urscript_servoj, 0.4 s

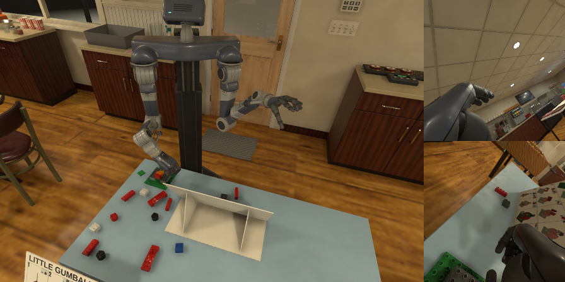R joints -5 1 7 105 33 -91 -64, 376 -113 81, -1 -2 -100, 40 92 -2, 17, tips 17 24 107, 17 69 108, 6 43 74, -10 41 66, -21 39 59. L joints 24 6 17 130 43 -39 -31, 467 390 448, 89 24 -37, -36 -9 -93, 96, tips 15 12 123, 21 -106 124, 4 -106 125, -13 -107 122, -28 -104 102. Torso joints 590. Base. Camera 1244 -9 955, -78 10 -61, 10 99 3
servoj([-0.0871, 0.0110, 0.1258, 1.8313, 0.5793, -1.5890, -1.1129]) # right
rq_move(210) # right
set_thumb([0.017, 0.024, 0.107]) # right
set_index([0.017, 0.069, 0.108]) # right
set_middle([0.006, 0.043, 0.074]) # right
set_ring([-0.010, 0.041, 0.066]) # right
set_little([-0.021, 0.039, 0.059]) # right
servoj([0.4190, 0.1117, 0.3015, 2.2744, 0.7571, -0.6833, -0.5442]) # left
rq_move(0) # left
set_thumb([0.015, 0.012, 0.123]) # left
set_index([0.021, -0.106, 0.124]) # left
set_middle([0.004, -0.106, 0.125]) # left
set_ring([-0.013, -0.107, 0.122]) # left
set_little([-0.028, -0.104, 0.102]) # left
set_torso([0.590])
set_base([0.000, 0.000, 0.0000])

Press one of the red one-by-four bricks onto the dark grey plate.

servoj([-0.2477, 0.1381, -0.0248, 1.6701, 0.5161, -1.4239, -0.9257]) # right
rq_move(214) # right
set_thumb([0.017, 0.025, 0.106]) # right
set_index([0.017, 0.066, 0.107]) # right
set_middle([0.006, 0.044, 0.074]) # right
set_ring([-0.010, 0.040, 0.066]) # right
servoj([0.4194, 0.1115, 0.3018, 2.2744, 0.7588, -0.6835, -0.5451]) # left
set_base([0.000, 0.000, 0.0002])
